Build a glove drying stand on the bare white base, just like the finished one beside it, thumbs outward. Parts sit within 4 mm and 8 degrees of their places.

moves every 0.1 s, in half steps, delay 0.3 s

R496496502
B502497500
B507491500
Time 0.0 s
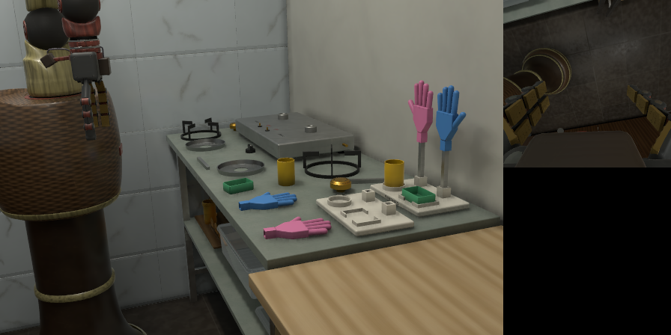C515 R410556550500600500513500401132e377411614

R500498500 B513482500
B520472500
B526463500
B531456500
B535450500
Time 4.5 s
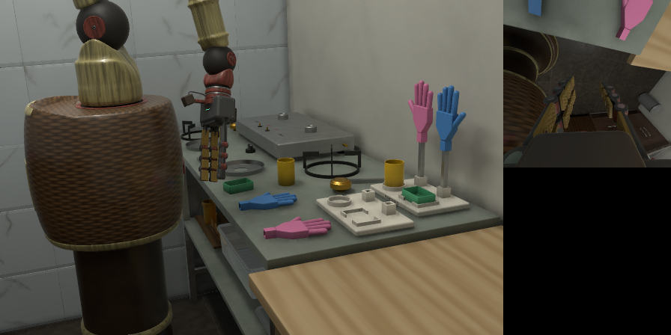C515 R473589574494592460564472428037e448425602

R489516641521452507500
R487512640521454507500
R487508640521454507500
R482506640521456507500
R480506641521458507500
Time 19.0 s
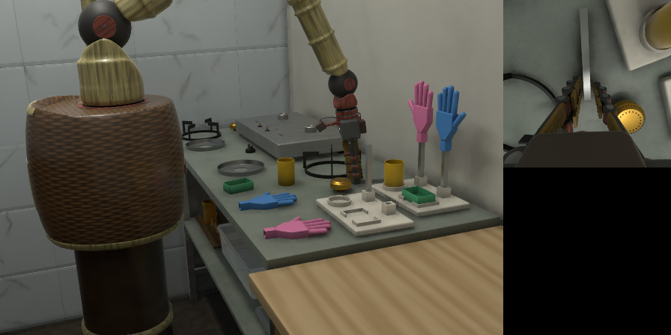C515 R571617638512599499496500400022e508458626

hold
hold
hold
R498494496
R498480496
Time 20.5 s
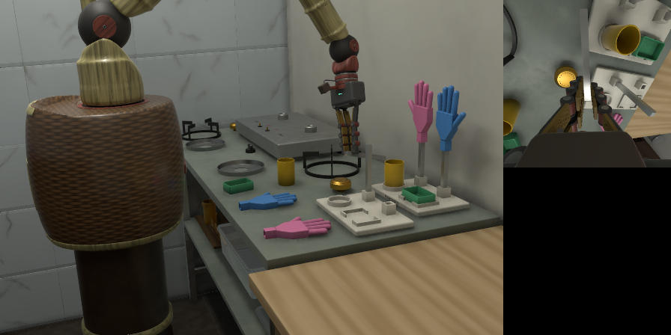C515 R563586612500591459567470432011e499440625

R488448381424428564500
R520464383424440553500
R552476388426450534500
R570490403436462511500
R577496422450470493500
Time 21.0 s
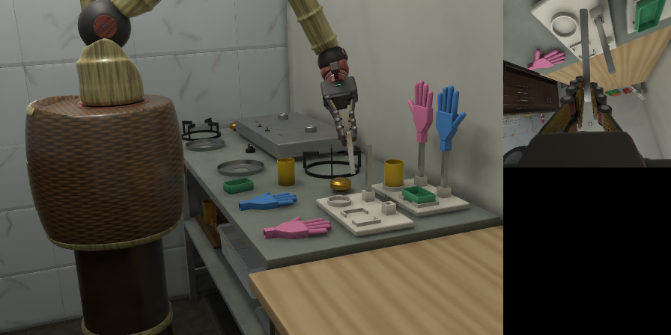C515 R559572583505550414600495502011e502447628

R560500446467480487500
R537502466479486490500
R515498486490492494500
hold
R499498498
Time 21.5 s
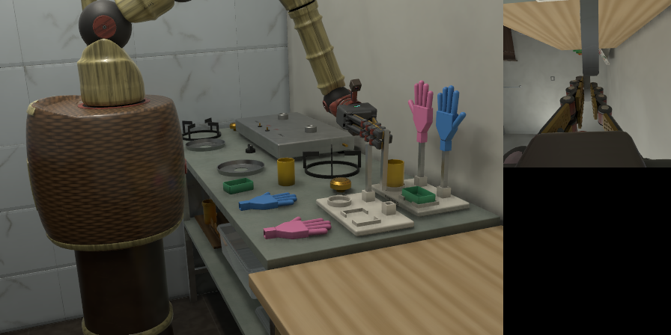C515 R575571565524514404597501525011e511467623

hold
R499500498
R498506501500498500500
R498514501
R496520502
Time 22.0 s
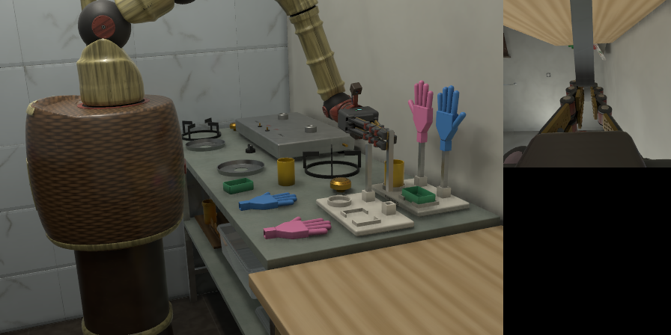C515 R576572565526513404597500526011e512468623

R497520504
R497520504
R496518502
R497514499
R497512495
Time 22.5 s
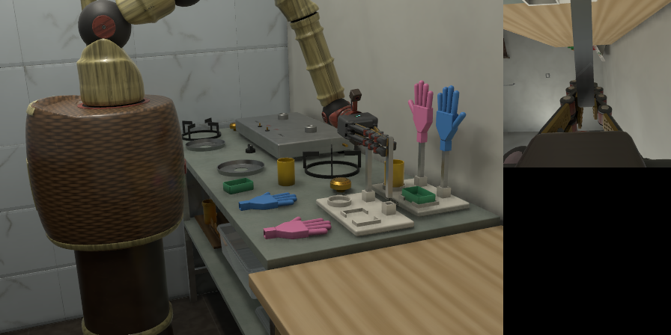C515 R576577566527512404596500527011e513473624

R499508494
R499508494
R499510498
R497514499
R497518499
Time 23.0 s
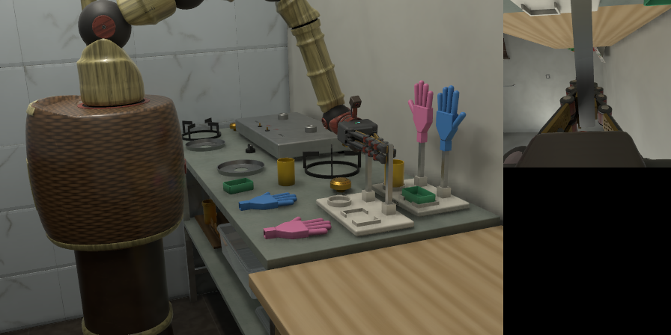C515 R576580566527512404596500527011e513476624

R499522498
R499518498
R498510496
R496504497
hold
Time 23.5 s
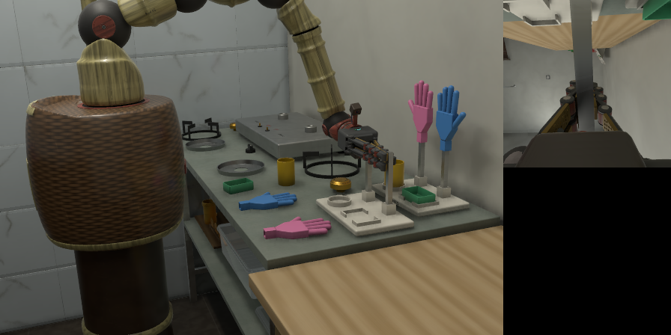C515 R576586566526512404596501527011e514481624

hold
hold
R499498498
hold
hold
hold
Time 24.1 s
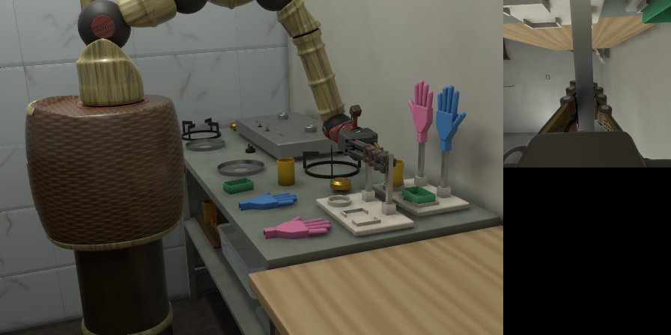C515 R576586566527512404596501527011e515481624

R497496499
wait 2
R498496496500500500500
R498498496500500500540
R496500497500500500540
R496502497501500497540
R496502497502500499540
R499502498500500500540
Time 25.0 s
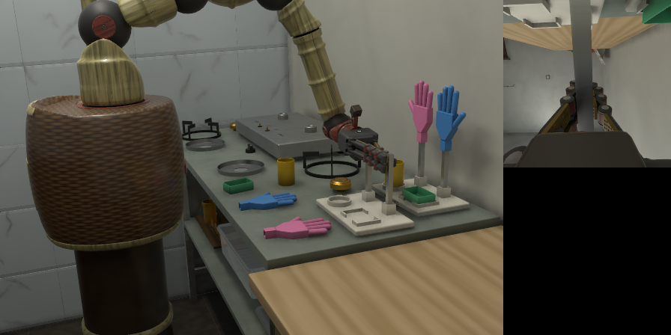C515 R576586566527512404596501527011e514481624

R499500498500500500540
R496496502502500499540
R492488515502500499540
R486482525504504496540
R478472511522524482540
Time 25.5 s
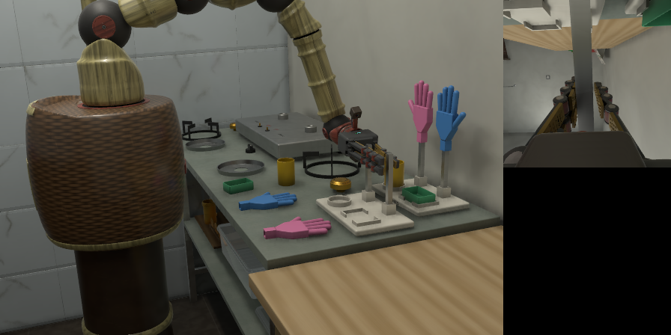C515 R576587566527512404596500527035e514482624

R469460486540544469540
R457450463549562463540
R438456450548570467540
R423482449548572479540
R409514456544570490534
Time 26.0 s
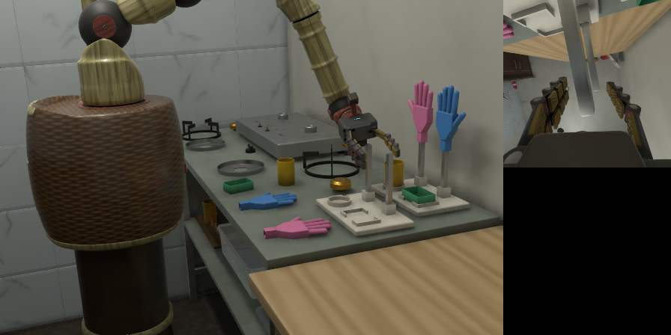C515 R569580566505531405598480499080e512467622

R403544465543568497500
R399562472539570498500
R396574475537574498500
R397582477532576498500
R404580482528574497500
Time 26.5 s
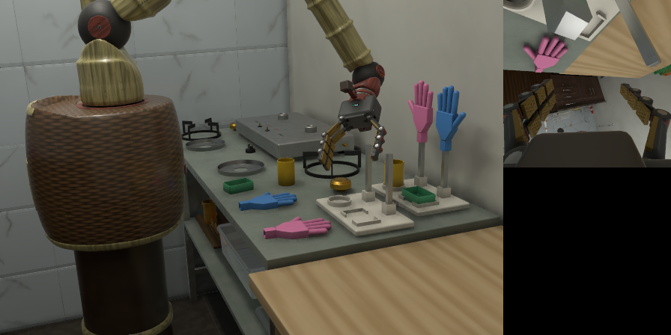C515 R547585557460564434575482436123e510457602

R418572487522566500500
R443552493515548499500
R462530496509528500500
R483510502504512500500
hold
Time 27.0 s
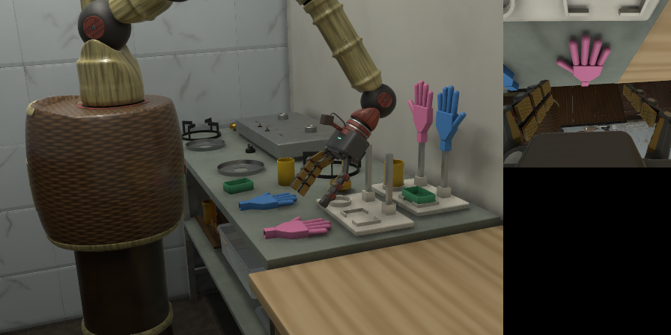C515 R526604552435574481526499404122e511466580

R498498501
hold
hold
hold
R497496504
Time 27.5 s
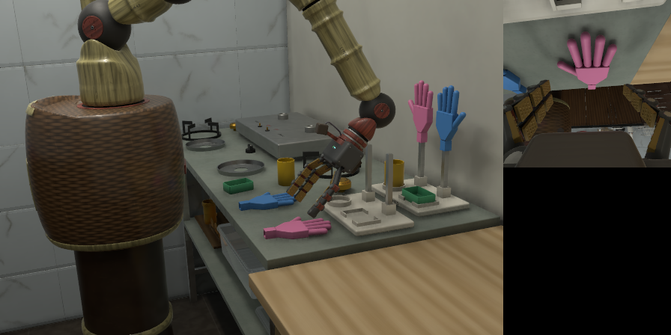C515 R524606552434574486521501402122e511468577

R496496504
hold
hold
R498498501500502500490
R496506504
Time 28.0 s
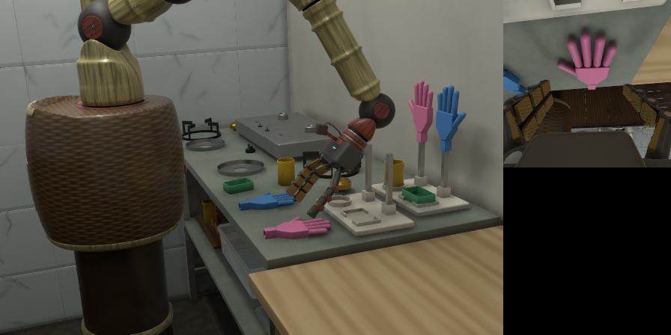C515 R524606553434574486521501402122e511467577

R493516508499500498500
R494532510499500498500
R495540507
R496536504
R497524504
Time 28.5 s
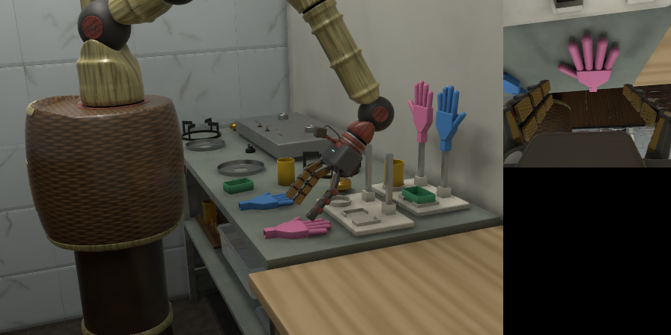C515 R523609554434574486521500402120e512470577

hold
R496500502
hold
hold
R498496501499500498477
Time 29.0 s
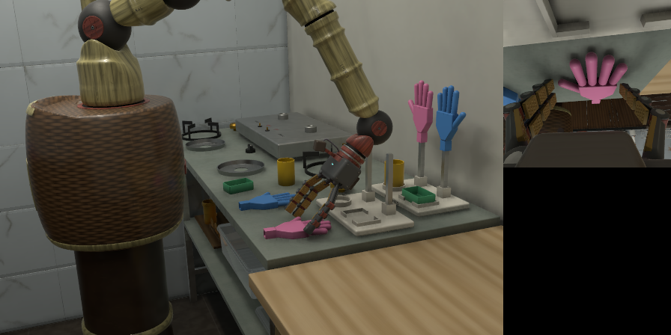C515 R523616554434574486520500402112e513475577

hold
hold
hold
hold
hold
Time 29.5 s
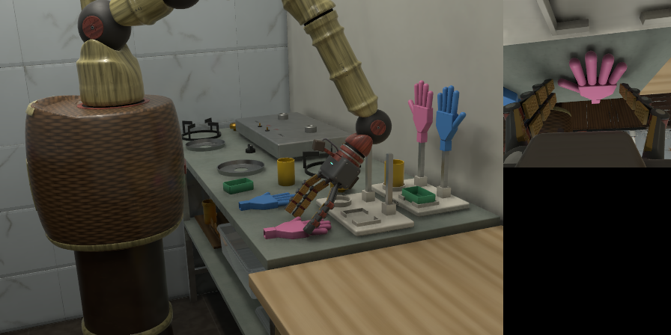C515 R523616554435575486520500402112e513475577

hold
R499494503
R499482503
R499464503499500498500
R507440505497498484500
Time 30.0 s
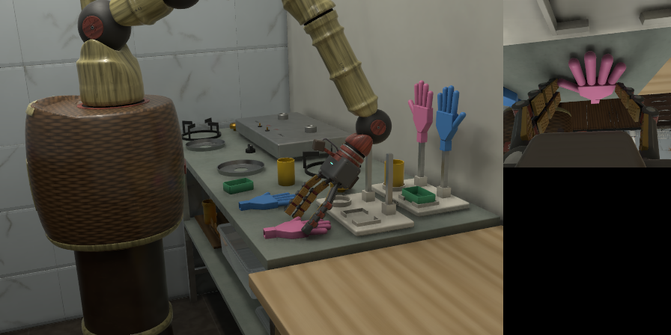C515 R523616554435575486520500402099e513475577

R518422514492496466500
R540410527490494449500
R556408537492492439500
R568406542497488435500
R571406545500488433500
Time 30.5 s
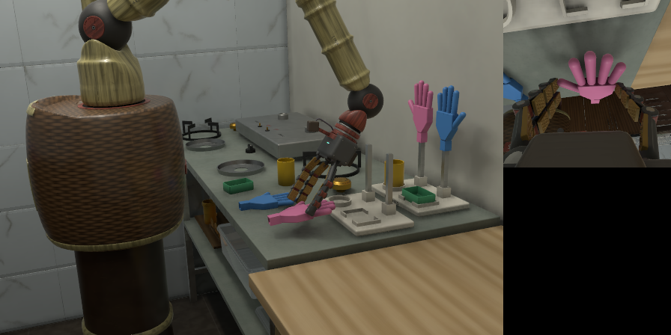C515 R527601557453586481522490403099e505452582

R570410546505486433500
R568412547512486434500
R562412550517484436500e426430508
R559410551522482436500e430444499
R555412558527480438500
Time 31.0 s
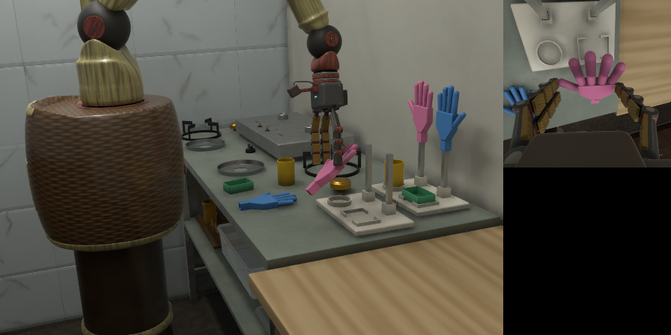C515 R545579568511597480523478405099e483422591

R551418562531482440500e441486493
R546428562533488446500
R541448560536492455500
R531472549532496471500
R519486533522498482500
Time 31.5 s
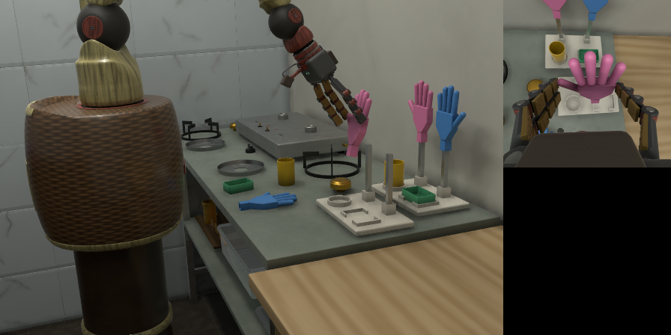C515 R559557583561579506526487404099e465412590

R508492516512500492500
hold
hold
hold
hold
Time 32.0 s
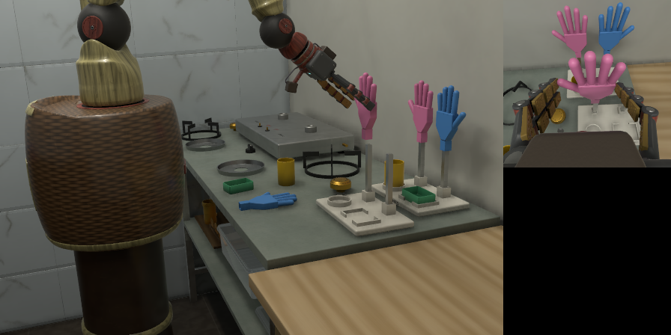C515 R564553591572567519526500404099e467414589

hold
hold
R498498501
hold
R497498499
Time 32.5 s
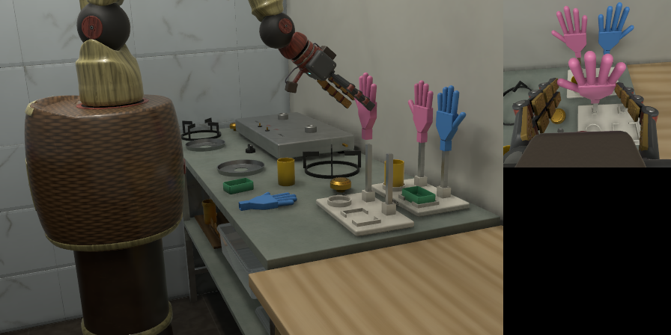C515 R564554591571567519526500404099e467414588

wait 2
R497498499501500497500
R496502497
R495506494504500498500
R496506491504500498500
R496504491504500498500
R500504496
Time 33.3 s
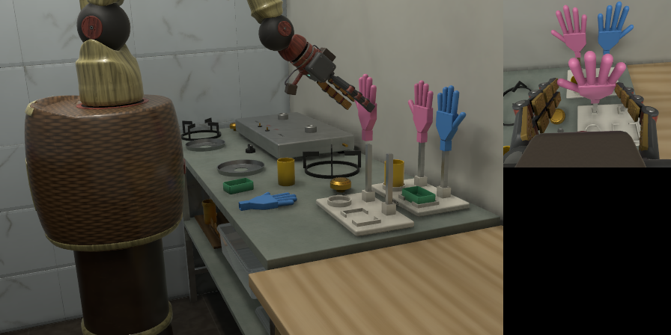C515 R564555590572566520526500404099e468415587

R504504500
R505506502
R501506502
R498508501
R496508502
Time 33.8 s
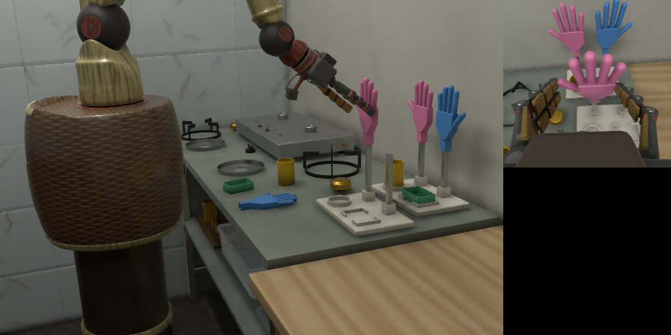C515 R565557589573565521526502404099e471417586

R496508500
R497508499
R497508499
R498508501
R496508502
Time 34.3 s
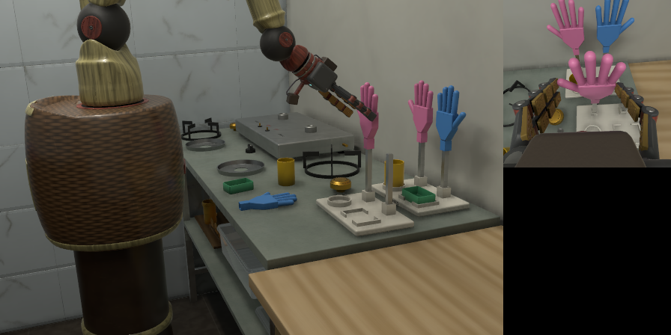C515 R565560589573565521527502404099e473419585

R496508502
R496508502
R498506501
R498504501
hold
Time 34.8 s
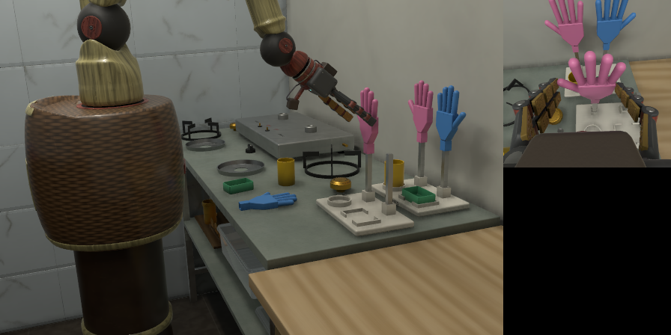C515 R565563589573565521526502404099e474421585

hold
R498496501500500500500
hold
hold
hold
hold
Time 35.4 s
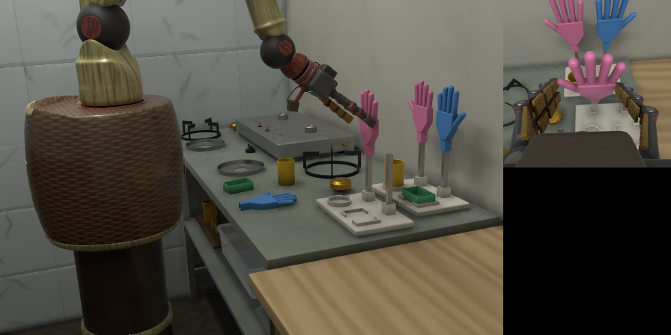C515 R565564589573565521527501404099e475422585

R496498500500500500515
R496500500501500502500
hold
R498500501
hold
R496494500
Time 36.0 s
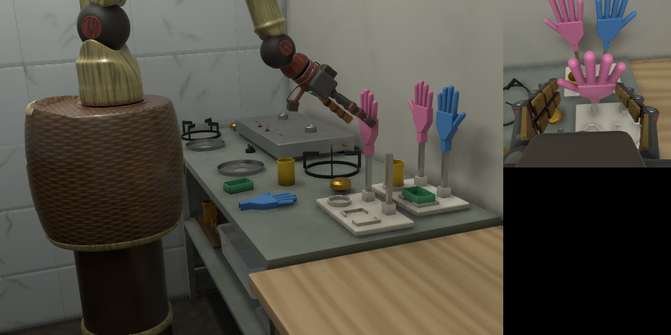C515 R565564589572566521526502404104e475422585

R485484496
R471476496498500501500
R453484512485496510500
R439500535472492520500
R435528568466488530500
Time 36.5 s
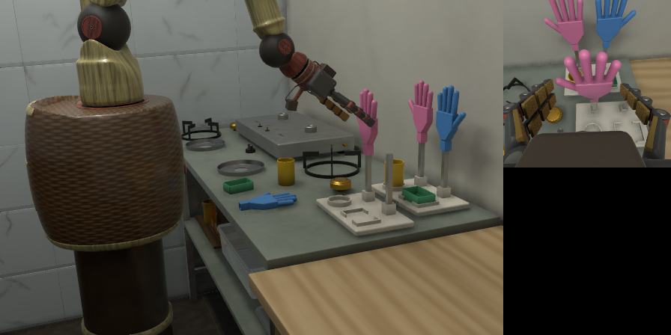C515 R562562589572566521527502404114e472420585

R436554592467486536500
R438568604474484542500
R436566605479484544500
R434560602483486542500
R430558602486486540500
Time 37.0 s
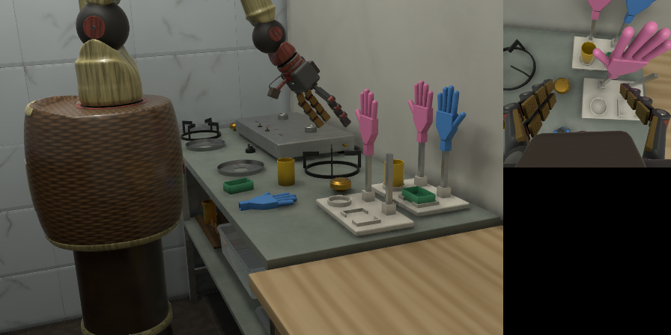C515 R547571606551586508538486409114e468416601

R428558602490486538500
R428560602492486538500
R431556596494486534500
R439544584497486530500
R453528559500490522500
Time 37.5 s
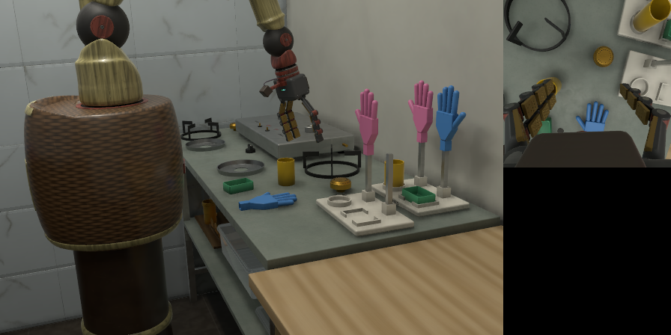C515 R531586632517599501553491416114e477422621

R470516535503494514500
R486506512
hold
R501498497
hold
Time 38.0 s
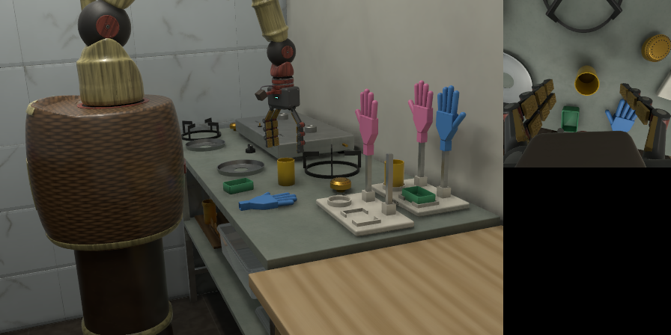C515 R520594646500600499561500421114e482428631

R500500500500500500460
R499512498500500500460
R500528496500500500460
R499546494
R499554494502500499460
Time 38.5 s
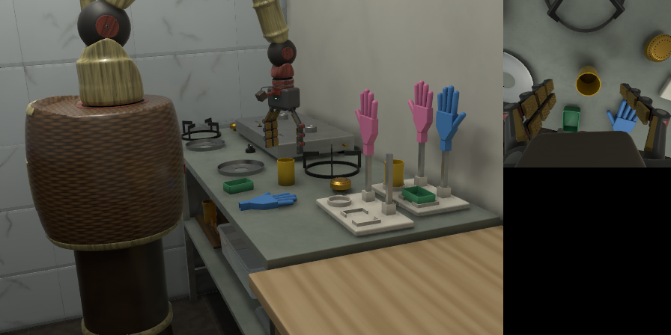C515 R521595646500600500561500420114e483429631

R498546496502500499460
R499530498502500499466
R497514499
hold
hold
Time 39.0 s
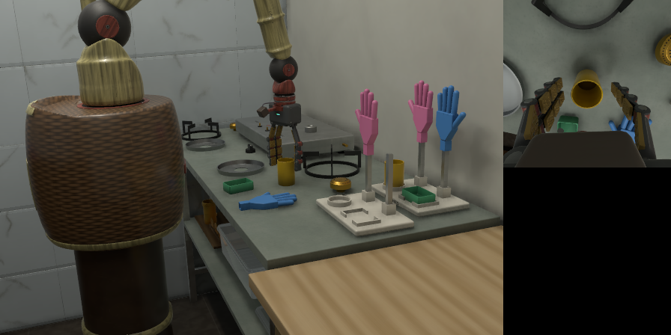C515 R521607646499600501561501420078e489438633

R498496496
hold
hold
hold
hold
hold
